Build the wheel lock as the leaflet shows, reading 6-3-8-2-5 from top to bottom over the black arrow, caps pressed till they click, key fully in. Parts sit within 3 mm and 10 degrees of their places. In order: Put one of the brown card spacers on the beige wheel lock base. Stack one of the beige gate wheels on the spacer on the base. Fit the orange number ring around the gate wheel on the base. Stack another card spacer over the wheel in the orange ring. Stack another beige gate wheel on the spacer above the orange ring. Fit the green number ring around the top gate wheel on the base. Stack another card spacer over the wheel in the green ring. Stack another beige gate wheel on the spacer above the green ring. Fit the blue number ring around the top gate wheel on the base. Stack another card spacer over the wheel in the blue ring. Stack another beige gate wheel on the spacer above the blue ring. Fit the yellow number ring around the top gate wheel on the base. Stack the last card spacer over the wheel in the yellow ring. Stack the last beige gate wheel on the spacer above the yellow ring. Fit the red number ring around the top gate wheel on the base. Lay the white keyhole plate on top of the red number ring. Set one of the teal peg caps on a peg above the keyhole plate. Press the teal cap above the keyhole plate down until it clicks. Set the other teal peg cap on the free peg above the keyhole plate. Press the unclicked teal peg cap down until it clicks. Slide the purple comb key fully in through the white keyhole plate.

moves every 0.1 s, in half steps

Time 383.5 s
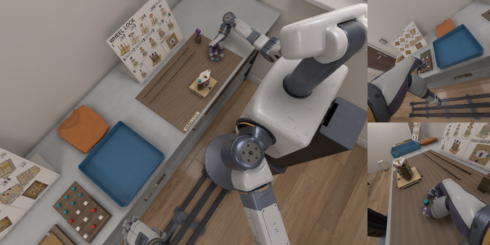C571 R540755440515566427402501480017t515525624i515569626m506544571r490540564l478540557e604712419 L461683223500600500592500460096t515512623i521394624m504394625r487393622l472396602e557664196

Rt500499500m500500502r500500502l500500502
Rm500500502r500500502
Rm500500502l501500502
Rm500500502l501500502
Rm500500502
Rl500500502
R500500500
R500496500
R500492500500498500500l500499500
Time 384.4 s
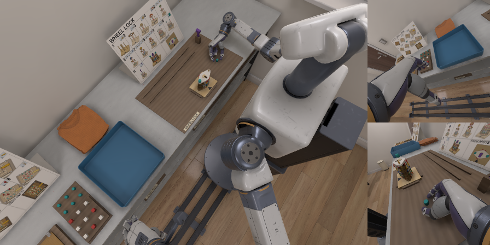C571 R540755440515566427402501480017t515525624i515570626m506544574r490540566l479539561e604712419 L461683223500600500592500460096t515512623i521394624m504394625r487393622l472396602e557664196

R500488500505494504500
R499484497512488508500l500500499e514492508
R500478496524478515500e527488512
R500470491534468522500
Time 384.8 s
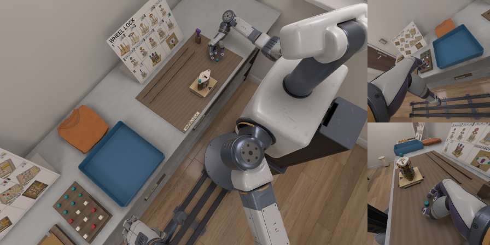C571 R540752440517572433404498473017t515524624i515570626m506544574r490540566l479539560e606711421 L461683223500600500592500460096t515512623i521394624m504394625r487393622l472396602e557664196

R502468490544458529500
R501470487551452534500
R504476486554448535500
R504482486554448535500
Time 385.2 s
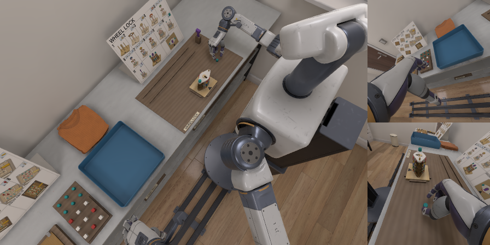C571 R540748439516592465417493444017t515524624i515570626m506544574r490540566l479539560e613710421 L461683223500600500592500460096t515512623i521394624m504394625r487393622l472396602e557664196

R506490487549452533500
R506496492542460528500
R505502494530470520500
R502504496520480513500e517502490
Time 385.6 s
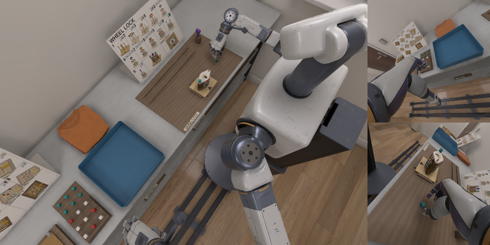C571 R541747439503600496437499423017t515524624i515570626m506544574r490540566l479539560e620709421 L461683223500600500592500460096t515512623i521394624m504394625r487393622l472396602e557664196

R501504498510490507500
hold
R500500500
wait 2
Rt500499500i500502500m500500501
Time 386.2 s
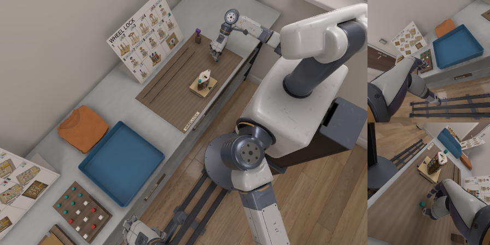C571 R541747438500600500440500420017t515524624i515570626m506544574r490540566l479539560e621709420 L461683223500600500592500460096t515512623i521394624m504394625r487393622l472396602e557664196

Rt499491502i500511502m499501511r500499505l500500501
Rt499478502i501520502m498509532r499503526l501497513
Rt500471500i502528499m497537547r496529551l499509537
Rt501473497i502524497m498559537r498556548l494542546
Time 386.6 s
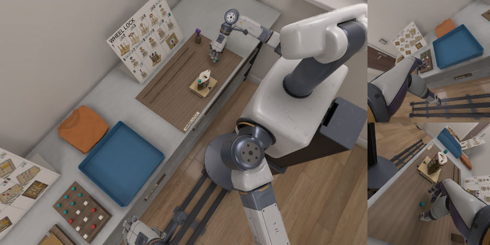C571 R541747438500600500440500420067t515499626i517596627m504565618r488553609l479540588e621709420 L461683223500600500592500460096t515512623i521394624m504394625r487393622l472396602e557664196

Ri505515497m500551517r499556527l492562528
Rm501527502r501538505l495550505
Rm500509499r500518498l499527493
Rm500503499r500509498
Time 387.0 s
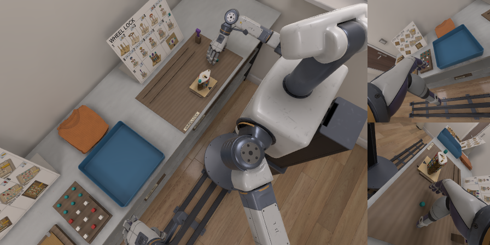C571 R541747438500600500440500420096t515488623i521606624m504605626r488604622l472601604e621709420 L461683223500600500592500460096t515512623i521394624m504394625r487393622l472396602e557664196

Rt500511501i500485501m500489499r500492499l500480505
Ri500484501l500492504
Rt500514501i500487500m500488500r500489500l500494503
Rt500512500i500489500m500488500r500489500l501492500
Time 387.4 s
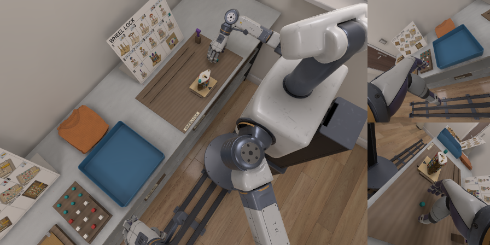C571 R541747438500600500440500420074t515502625i521589625m504592625r488594622l472592608e621709420 L461683223500600500592500460096t515512623i521394624m504394625r487393622l472396602e557664196

Rt500512500i500488500m500488500r500489500l501485501
Rt500512500i500488500m500488500r500489500l500488500
Rt500511500i500488500m500488500r500489500l500489500
Rt500510500i500489500m500488500r500488500l500495500
